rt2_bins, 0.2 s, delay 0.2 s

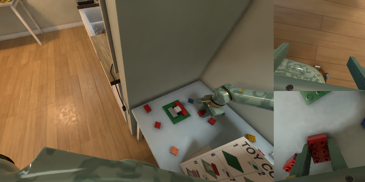R 478 -340 757, 0 0 -100, 95 32 0, 31. L -59 315 513, -20 30 -93, 84 55 0, 110. Base. Camera 139 12 1362, 58 10 -81, 16 -99 0

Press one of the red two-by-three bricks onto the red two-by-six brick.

0 128 128 131 128 128 128 202 128 128 128 128 128 128 0 128 128 128
